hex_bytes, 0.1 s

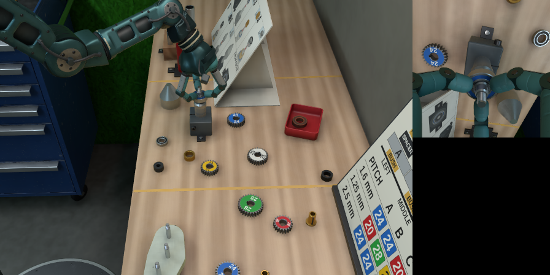R -36 745 953, 1 100 1, -95 1 32, 24, tips 0 -20 135, 17 10 134, -17 10 134. Base. Camera 858, -2 68 73, 100 3 0

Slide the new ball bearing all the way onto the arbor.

8007FE82E800800800D3D8008157ED7E37EF7EE8247EB7EC800800800
